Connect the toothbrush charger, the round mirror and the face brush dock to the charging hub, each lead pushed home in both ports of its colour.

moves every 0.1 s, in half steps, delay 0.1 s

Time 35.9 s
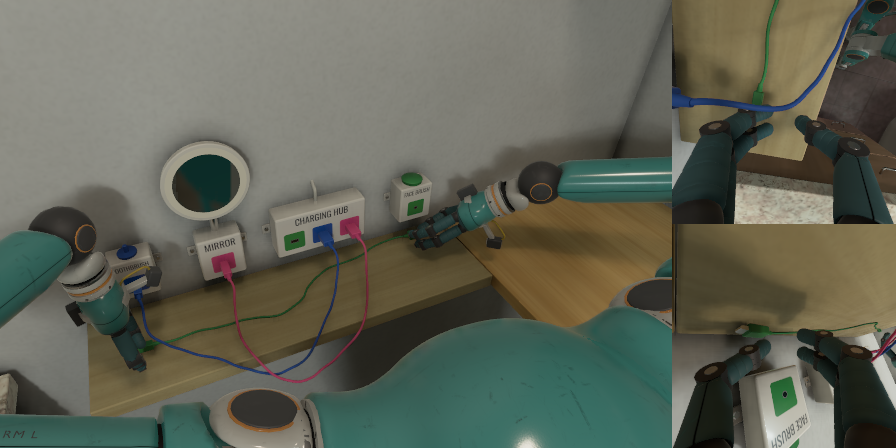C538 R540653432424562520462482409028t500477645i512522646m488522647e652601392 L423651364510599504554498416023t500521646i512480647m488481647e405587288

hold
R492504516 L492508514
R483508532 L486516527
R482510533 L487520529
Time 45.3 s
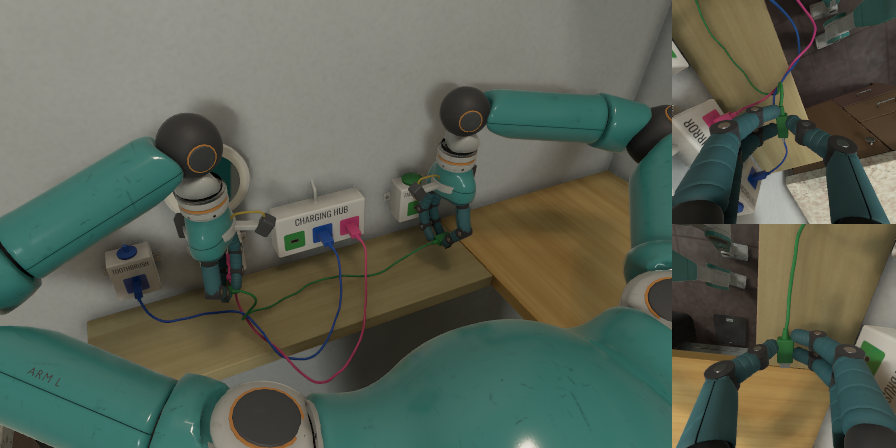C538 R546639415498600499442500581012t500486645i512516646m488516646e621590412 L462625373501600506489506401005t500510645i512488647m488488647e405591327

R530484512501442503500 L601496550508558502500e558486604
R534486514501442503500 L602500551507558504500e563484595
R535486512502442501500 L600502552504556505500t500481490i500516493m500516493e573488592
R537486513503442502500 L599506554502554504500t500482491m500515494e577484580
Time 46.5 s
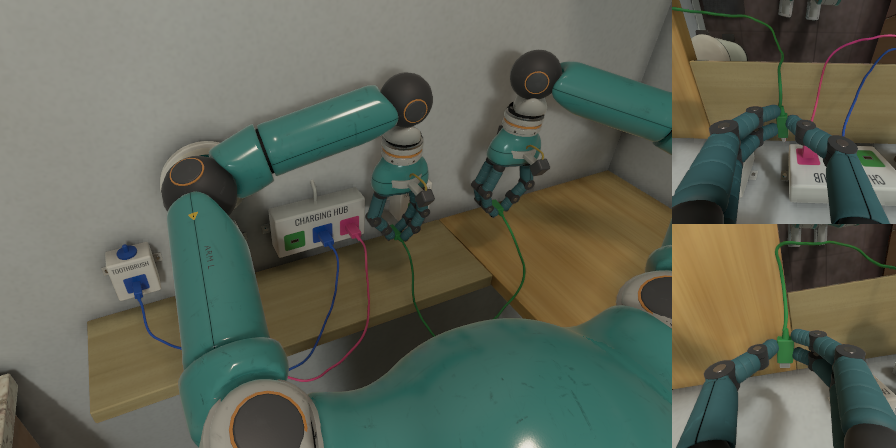C538 R573631426495600497406495467012t500486645i512516646m488516646e642592400 L526629409501600503406502467005t500510645i512488647m488488647e458590379

R547496519t500520490i500483493m500483493 L568530577496502500500
R523498509501498498500t500515493i500487495m500487495 L539528566497500501500
R507500504 L516522550
L501512529500498500500
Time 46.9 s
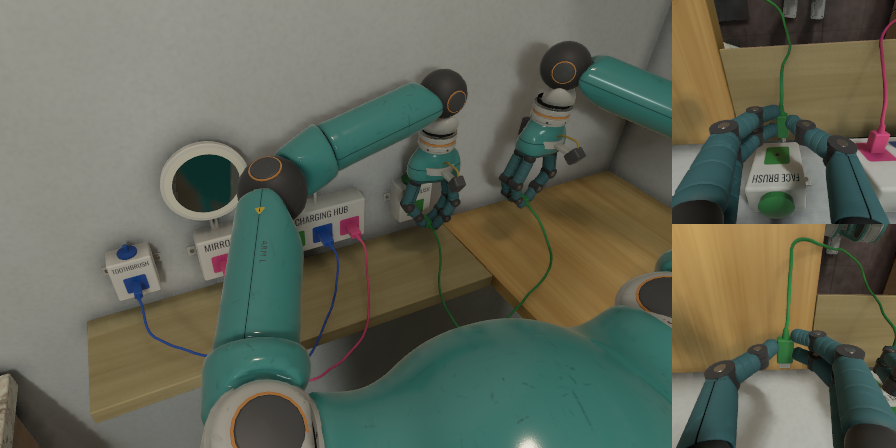C538 R584630430495600497411494455012t500486645i512515646m488516646e648592395 L540635424501600499404500472005t500510645i512488647m488488647e479593383

R498500499 Lt500478487i500519491m500519491
Lt500482491i500515494m500515494
hold
hold
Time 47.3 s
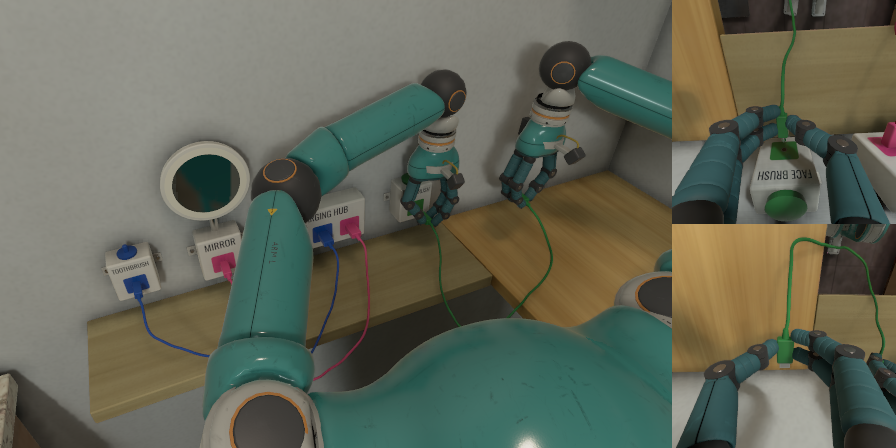C538 R584630430496600497411495455012t500486645i512515646m488516646e648592395 L540637427500600499404500471005t500510645i512488647m488488647e482594384

L498498503501500498500
L496498510501502498500
L495498511
L496498510
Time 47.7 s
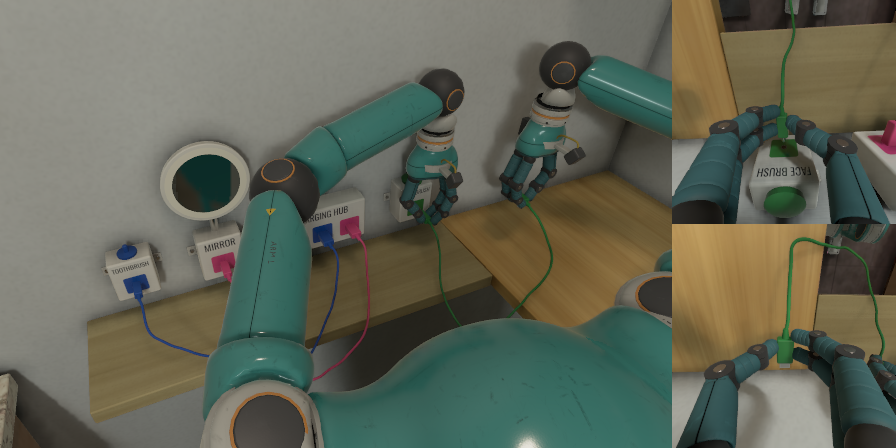C538 R584630430496600497411495455012t500486645i512515646m488516646e648592395 L540637428501600499404501472005t500510645i512488647m488487647e482594384

L496498510
L495498511
L494500510
L494500510
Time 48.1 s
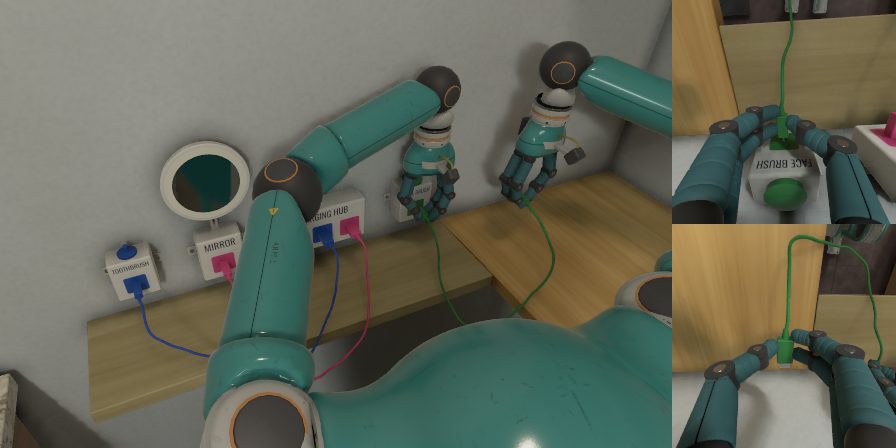C538 R584630430496600497411495455012t500486645i512515646m488516646e648592395 L539636430501600499404501472005t500510645i512488647m488487647e483594384

L493500515t500480489i500518492m500517492
L492500516t500478488i500519491m500519491
L491500518502500501500t500475486i500521490m500521490
L490500520503500502500
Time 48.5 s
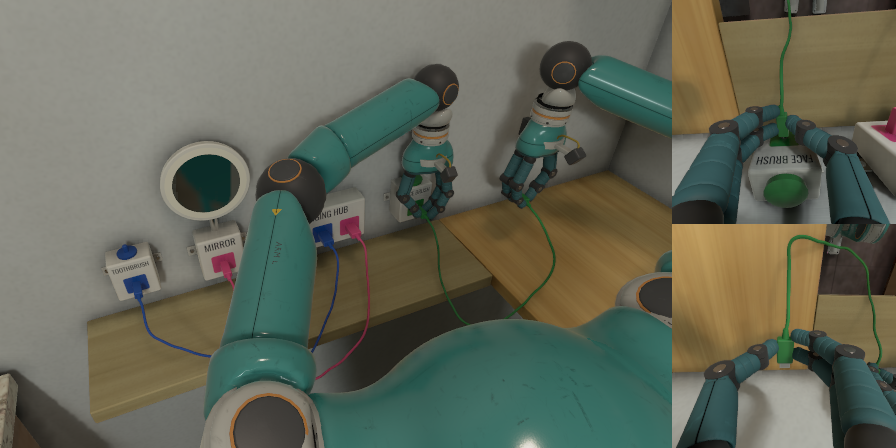C538 R584630430496600497411495455012t500486645i512515646m488516646e648592395 L539636431501600499404501473005t500510645i512488647m488488647e484594384

L490502520
L489500521504498500500
hold
L489500521
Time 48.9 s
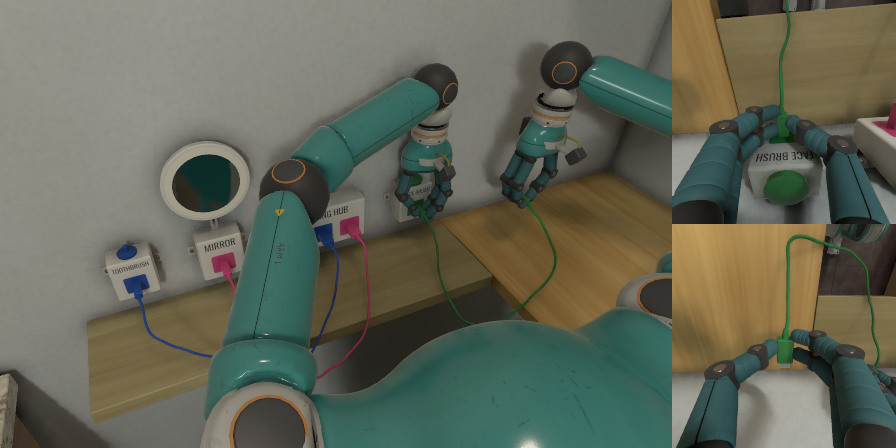C538 R584629430496600497411495455012t500486645i512515646m488516646e648592395 L538636432501600499404501474005t500510645i512488647m488488647e485594383

hold
hold
L491500515e497492501
Re501498498 L495500509e494492499
L496500502500498500500e494496499
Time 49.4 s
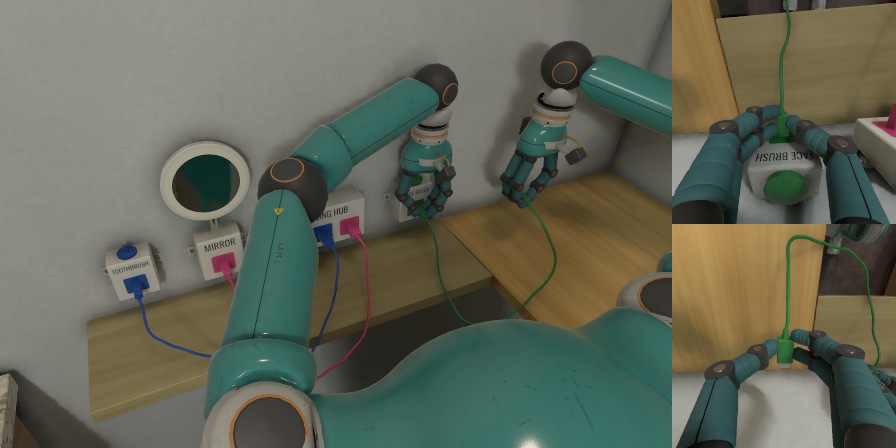C538 R584629430496600497411495455012t500486645i512515646m488516646e648592395 L538636432501600499404501473005t500510645i512488647m488488647e484593383

L499500497498498499500e496500500
hold
hold
Lt500481490i500517493m500517493
Li500516493m500516493
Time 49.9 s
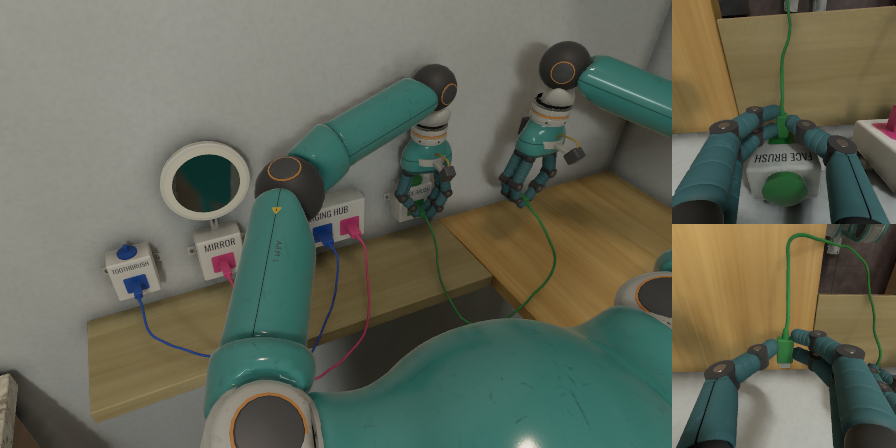C538 R584630430496600497411495455012t500486645i512515646m488516646e648592395 L538637432501600499404501472005t500510645i512488647m488487647e483593384

Li500517493m500517493
Lt500487493i500511495m500512495
Lt500500498i500501498m500501498
Lt500509500i500494499m500494499
Lt500511500i500493499m500493499
Lt500511501i500493500m500493500
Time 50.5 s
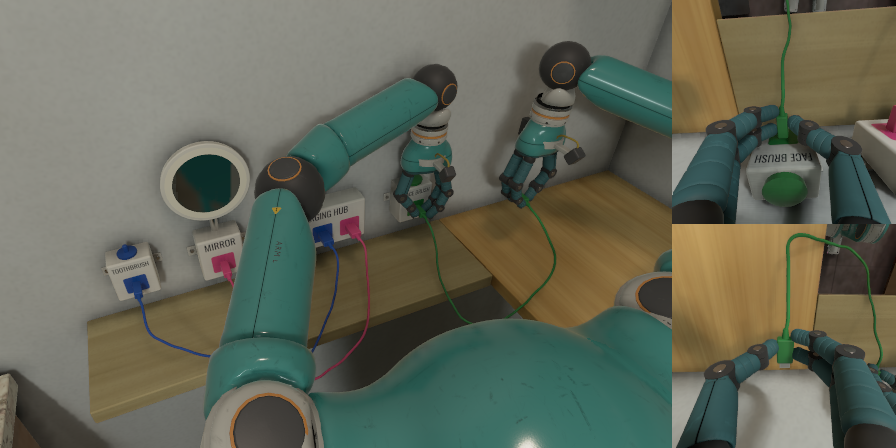C538 R584630430496600497411495455012t500486645i512515646m488516646e648592395 L538637432501600499404501472012t500514645i512485646m488485646e483593383

Lt500505500m500497500
Lt500501500i500499500
Lt500499500
Li500501500
L499498497
L497486489
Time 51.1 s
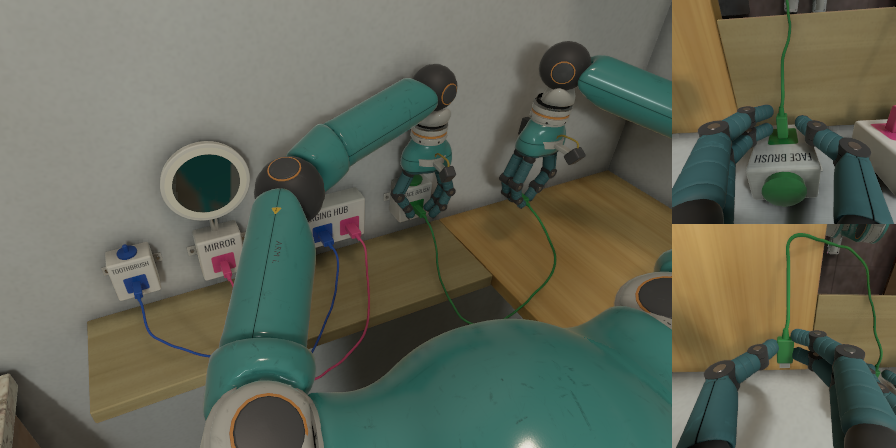C538 R584630430496600497411495455012t500486645i512515646m488516646e648592395 L538636432501600499404501472023t500521645i512481646m488480646e483593383

R497500498 L488472478
R481498493 L467466458500498500500
R458498484 L445470440500496500500e415480490
R427496474e460498534 L430478434500496500500e398470479
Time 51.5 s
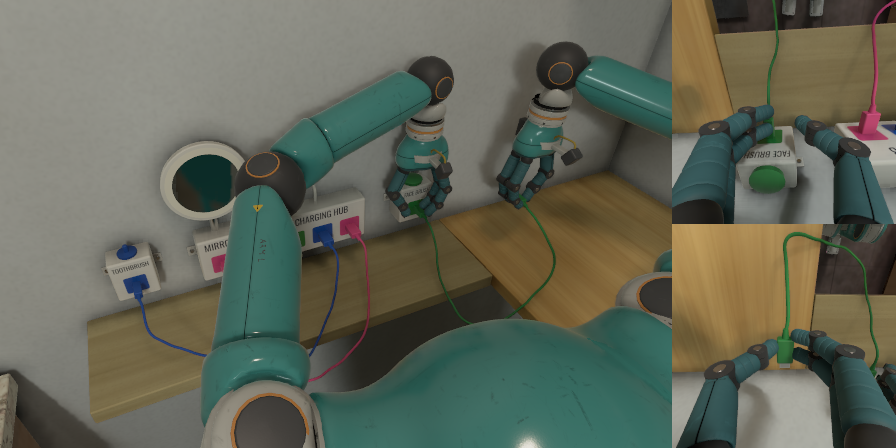C538 R581629429496600497411495455012t500486645i512515646m488516646e647592396 L534631425501600499404501471023t500521645i512481646m488480646e477591383

R406494466 L424488432500496500500e401476474
R396490462 L424492432500496500500e406486470
R394494463497500501500t500514494 L423502434497496501500e408500467
R395492464 L422500436497496501500
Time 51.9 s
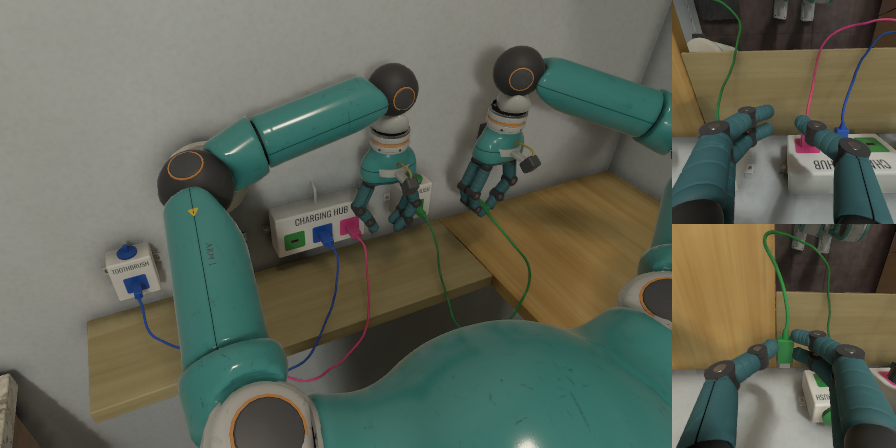C538 R561628422496600497411495455012t500486645i512515646m488516646e635592405 L517628411501600500405501469023t500521645i512481646m488480646e455586377

R394494466 L421500437500496500500
R394496466 L423504438500496500500
R394494466 L422504440497496501500
R394496466e402486517 L419506441497496501500
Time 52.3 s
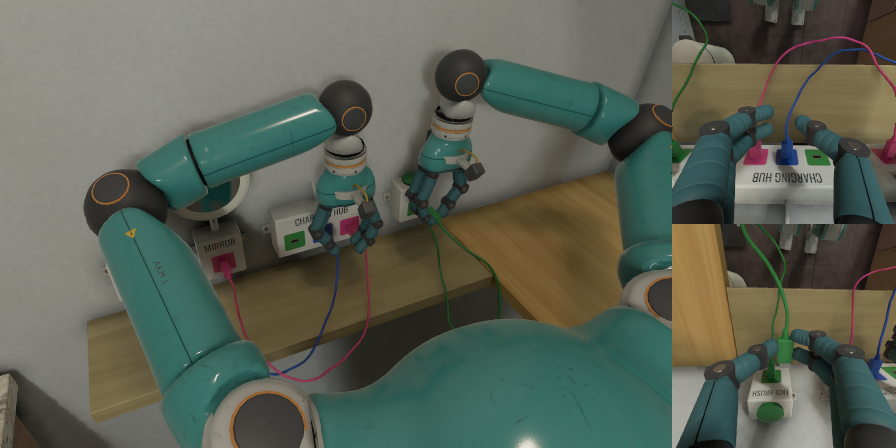C538 R538627414496600496411495455012t500486645i512515646m488516646e615590414 L500629397501600501406501466023t500521645i512481646m488480646e436587368

R395498468e400484509 L419506441e426498429
R392500469e396490504 L419506441499496502500e428502423
R394504470e398494498 L420506444e435504418
R393512472e398498491 L416508446500498500500
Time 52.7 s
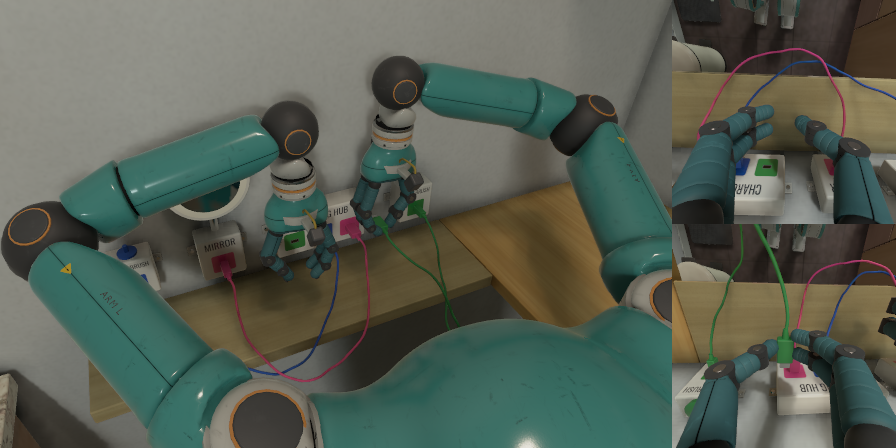C538 R515627407496600496411495455012t500486645i512515646m488516646e592588417 L483630384500600500407500463023t500521645i512481646m488480646e420588353

R395516476e401504486 L418504450500498500500
R397528481e406512482 L433502461
R406540489499500502500t500517493i500485494m500485494e417514479 L454502476
R434546500t500519491i500483493m500483493e443520486 L476502490
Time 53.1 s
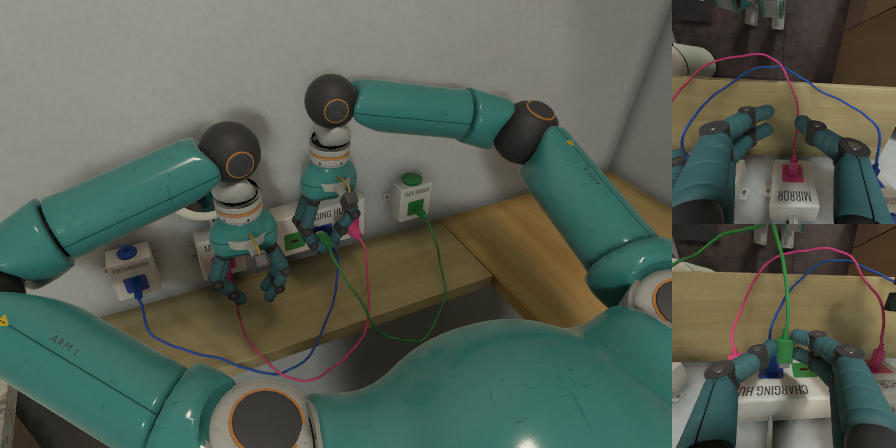C538 R492632403496600496411495455012t500486645i512515646m488516646e570588414 L467631374500600501407501462023t500521645i512481646m488480646e408589333

R465540507t500522489i500481491m500481492
R489524507t500519491i500483493m500483493
Rt500514494i500487495m500487495
hold
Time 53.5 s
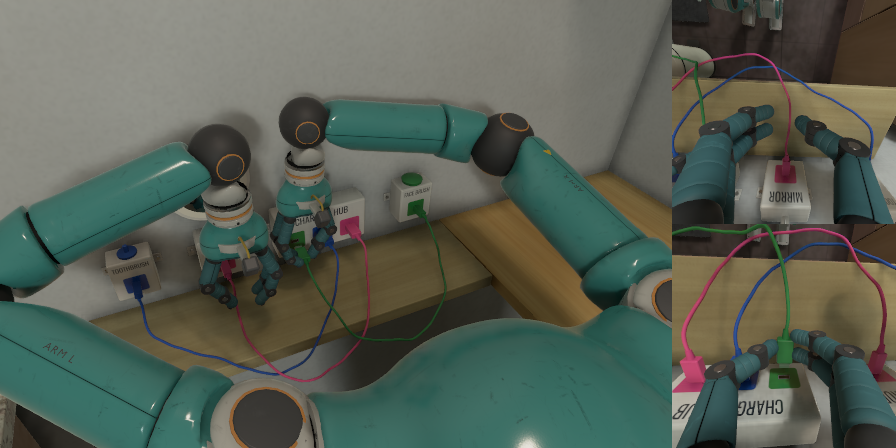C538 R485639403496600496411494455012t500486645i512515646m488515646e561592412 L465631374500600500407500462023t500521645i512481646m488480646e407589330

hold
L500500500
hold
R498498503501500498500
R496498507502498497500
R495498509505498496500
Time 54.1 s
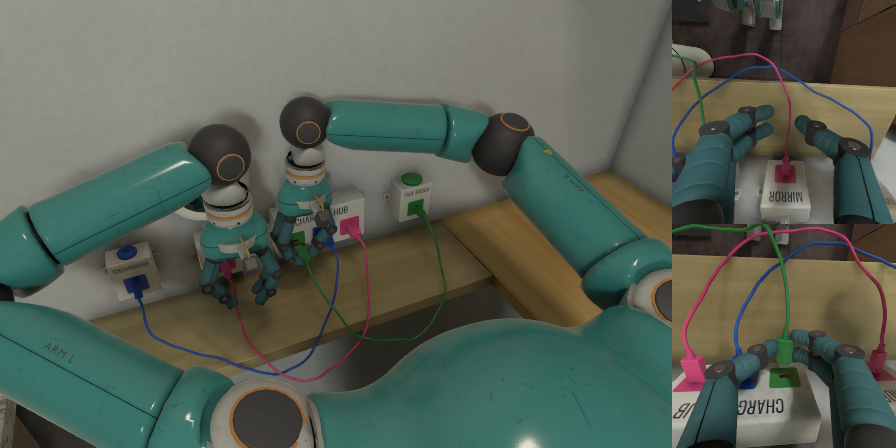C538 R485638404496600496411495455012t500486645i512515646m488515646e561592411 L465631374500600500407500462023t500521645i512481646m488480646e407589330

R495498509505498496500
R496498510502498497500
R496500510
R496500510
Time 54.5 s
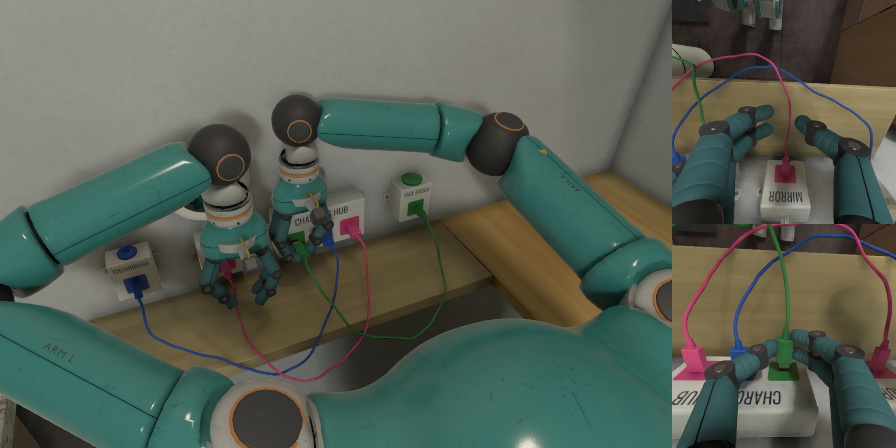C538 R484638406499600499412498453012t500486645i512515646m488515646e559591410 L465631374500600500407500462023t500521645i512481646m488480646e407589330

R496500510
R495500511
R496500514t500519491i500489496m500485495
R495500516t500521489i500487495m500483493
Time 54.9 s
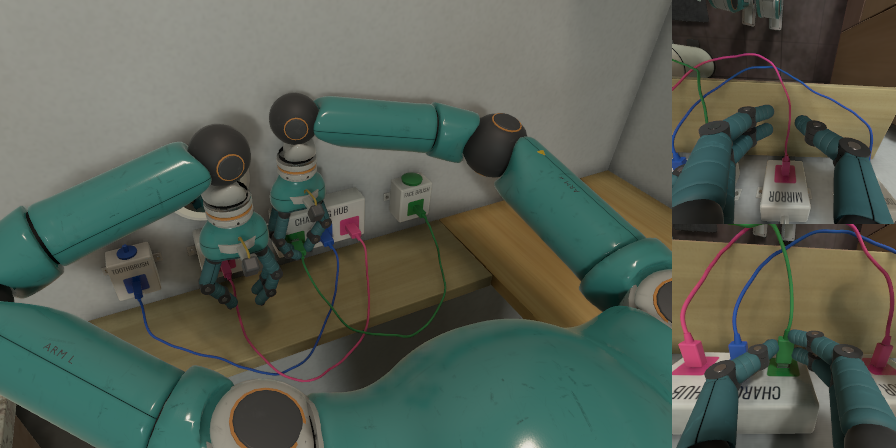C538 R484638407499600498412498453010t500486645i512512645m488515646e558592410 L465631374500600501407500462023t500521645i512481646m488480646e407589330

R494500517t500523488i500485494m500481492
R495500520504502500500t500523488
R494502522506502501500i500484493
R493502526
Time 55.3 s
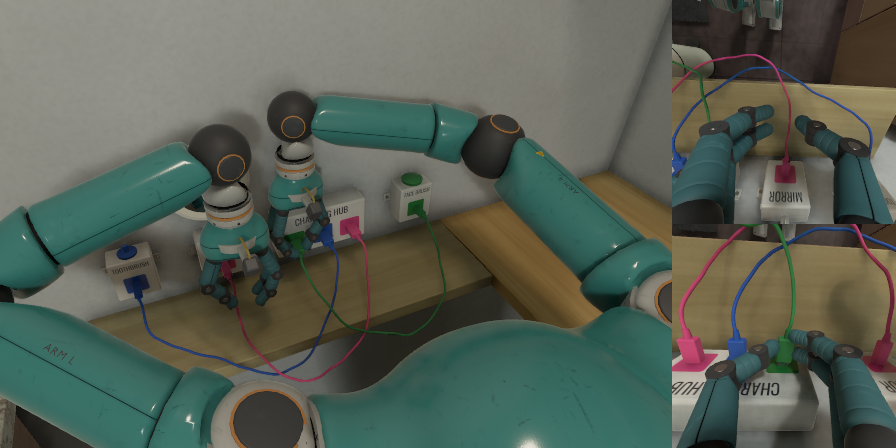C538 R483638408499600498412499453010t500487645i512513645m488515646e557592409 L465631373500600501407500462023t500521645i512481646m488480646e407589330

R493502526503502502500
hold
hold
R493502524
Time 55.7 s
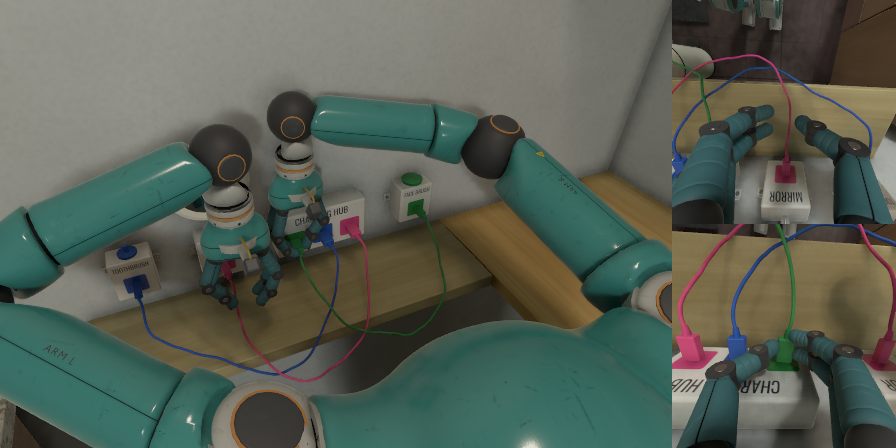C538 R483638409499600499412499452010t500487645i512513645m488515646e557592409 L465631373500600501407500462023t500521645i512481646m488480646e407589330

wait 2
R497502517
R499502509502504501500
R501502503
R502500497500502500500
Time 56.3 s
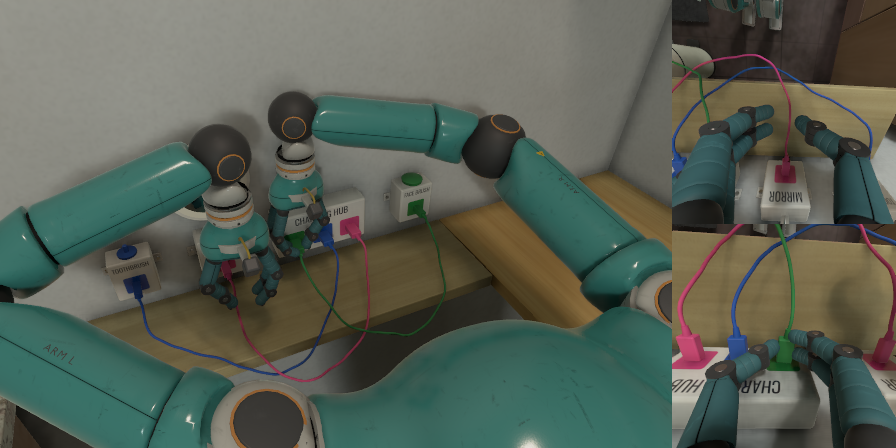C538 R483638409499600499412498453010t500487645i512512645m488515646e557592410 L465631374500600501407500462023t500521645i512481646m488480646e407589330

R503500495
Rt500521490i500486495m500483493
Rt500522488i500486494m500482492
Rt500523488i500485494m500481492
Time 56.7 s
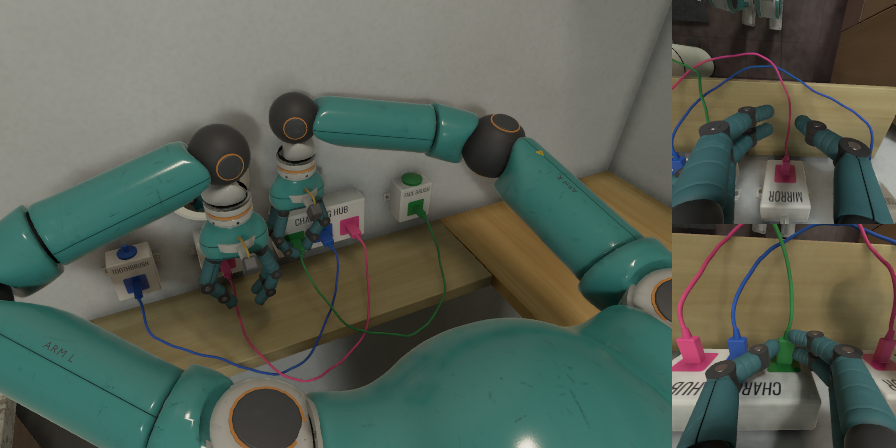C538 R483638408498600499411498454009t500487645i512512645m488516646e558592410 L465631374500600500407500462023t500521645i512481646m488480646e407589330

R501500498500500500500
hold
hold
hold
R500500500
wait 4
Rt500519490i500487495m500484493
Rt500506496i500498498m500494497
Rt500492500i500509501m500505500
Rt500488501i500512502m500508501
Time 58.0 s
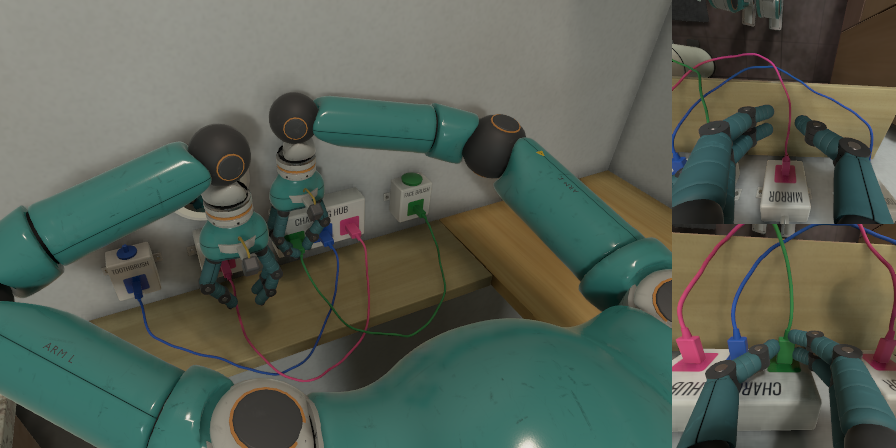C538 R483638408498600499412498453010t500487645i512513645m488516646e558592410 L465631374500600500407500462023t500521645i512481646m488480646e407589330

Rt500486501i500513502m500509500
Rt500491501i500511501m500506500
Rt500497500i500504500
Ri500499500m500501500
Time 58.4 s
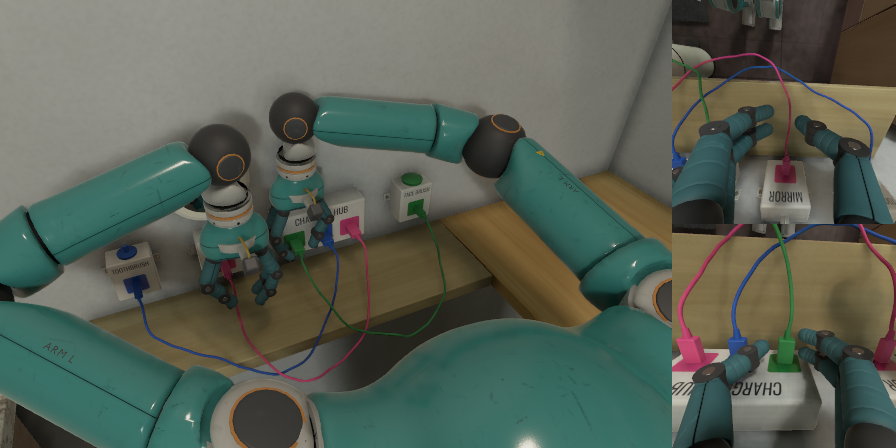C538 R483638408498600499411498454033t500474645i512525647m488524646e558592410 L465631374500600500407500462023t500521645i512481646m488480646e407589330

Rt500501500i500498500m500499500
Rm500499500
R503490495
R507478488498500499500
R516460477
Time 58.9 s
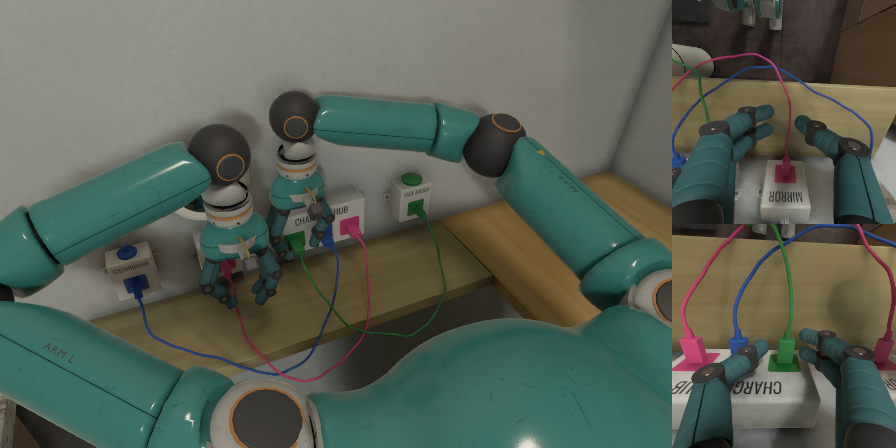C538 R484637408498600499411498454033t500474645i512525646m488524646e558592410 L465631374500600500407500462023t500521645i512481646m488480646e407589330

R528446466
R538444458
R541448452e531462500
R536458456e529452494
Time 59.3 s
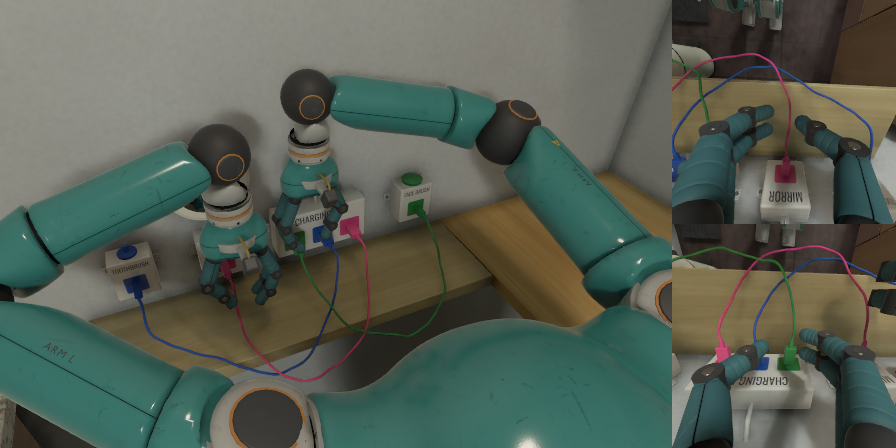C538 R490626400499600499411498454033t500474645i512525646m488524646e562587410 L465631374500600500407500462023t500521645i512481646m488480646e407589330

R526472465e519460493
R514486478
hold
hold
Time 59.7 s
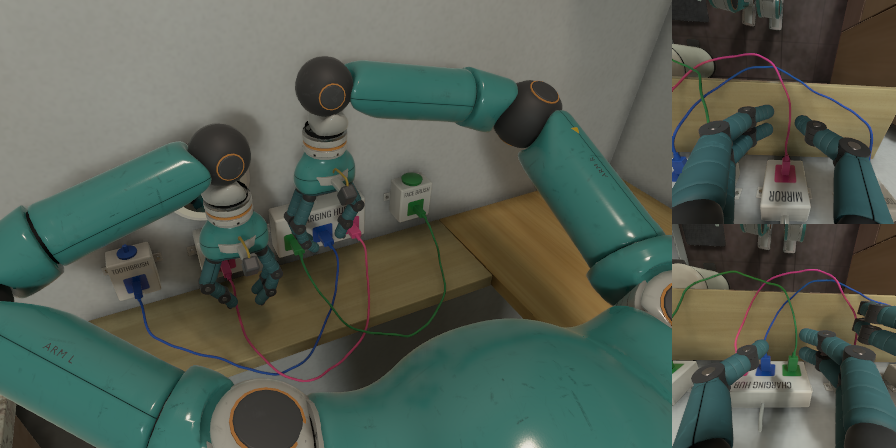C538 R495621393499600499411498454033t500474645i512525646m488524646e567579409 L465631374500600500407500462023t500521645i512481646m488480646e407589330

hold
hold
hold
hold
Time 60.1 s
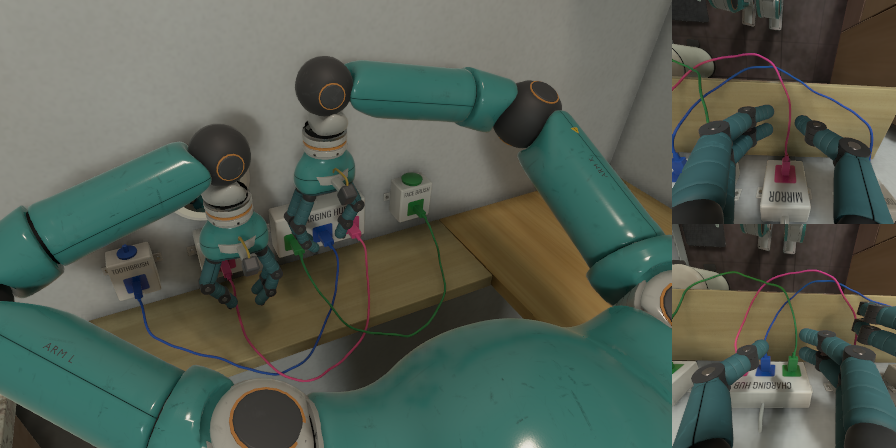C538 R495621394499600499411498454033t500474645i512525646m488524646e567579409 L465631374500600500407500462023t500521645i512481646m488480646e407589330

hold
hold
hold
hold
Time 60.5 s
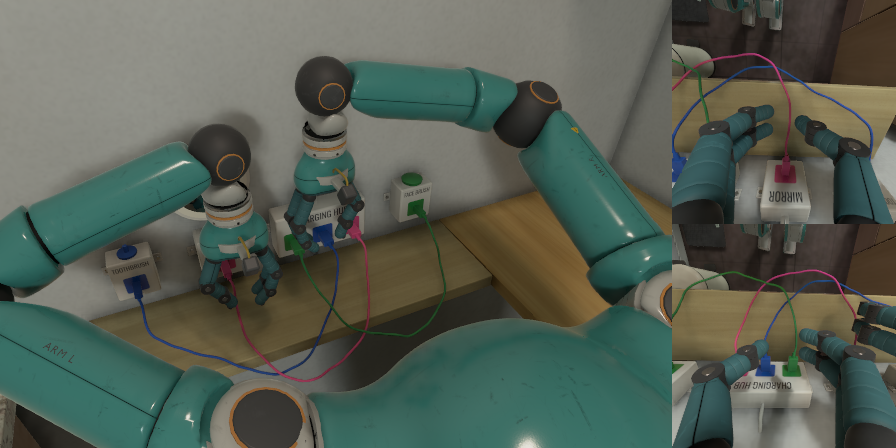C538 R495621394499600499411498454033t500474645i512525646m488524646e567579409 L465631374500600500407500462023t500521645i512481646m488480646e407589330

done
